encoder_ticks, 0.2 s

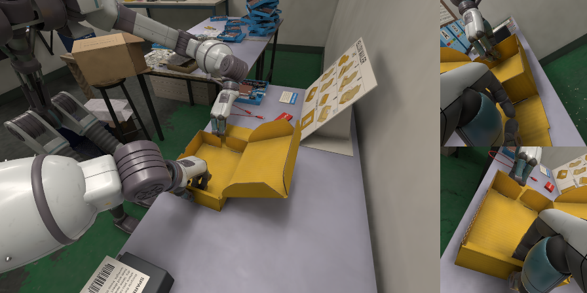R joints 94 54 -82 105 92 -52 -32, 667 -153 41, -1 -4 -100, 25 97 -4, 3, tips 15 44 151, 26 66 152, 6 71 152. L joints 66 49 -49 103 94 -62 -50, 642 134 21, 1 -17 -99, -10 98 -17, 0, tips 24 -46 133, 27 -71 136, 9 -54 93. Torso joints 429. Base. Camera 878 -413 533, -29 66 -70, 93 36 -5
3122,2663,1116,3239,3093,1457,1683,3,15,44,151,26,66,152,6,71,152,2803,2605,1489,3225,3112,1343,1478,0,24,-46,133,27,-71,136,9,-54,93,429,0,0,2048

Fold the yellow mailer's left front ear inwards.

3112,2658,1111,3225,3095,1462,1669,0,25,77,138,29,47,144,6,65,150,2816,2572,1470,3234,3070,1351,1524,0,24,-46,134,27,-71,136,9,-54,92,428,0,0,2048
